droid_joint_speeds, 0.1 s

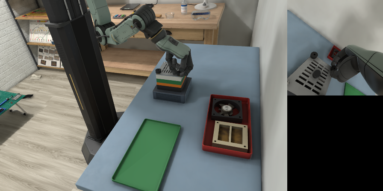R joints 21 5 114 18 -86 -25, 564 -97 151, 0 1 -100, 99 16 0, 14, tips 19 39 148, 31 74 149, 8 72 149, -13 49 72. Torso joints 757. Camera 876 -818 623, -46 66 -60, 86 50 -12

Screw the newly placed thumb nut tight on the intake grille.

[-0.38, -0.13, 0.16, -0.96, 0.15, 1.45, 1.00, -0.001, -0.021, 0.020, -0.001, 0.011, 0.012, -0.002, 0.010, 0.010, 0.000, 0.003, -0.018, 0.000]
